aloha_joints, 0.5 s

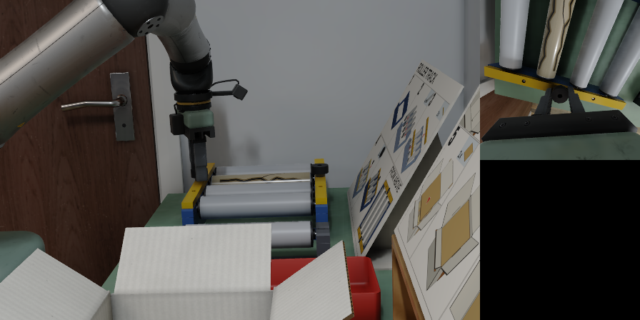R joints 5 55 78 106 -57 71 -108, 379 358 87, 0 0 -100, 34 -94 0, 30. Torso joints 464. Camera 575 -984 400, -9 97 -21, 100 7 -6
[0.087, 0.952, 1.359, 1.850, -1.003, 1.237, -1.888, 0.27, 0.464]

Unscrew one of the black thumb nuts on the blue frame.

[0.090, 0.950, 1.363, 1.847, -0.999, 1.242, -1.893, 0.38, 0.464]
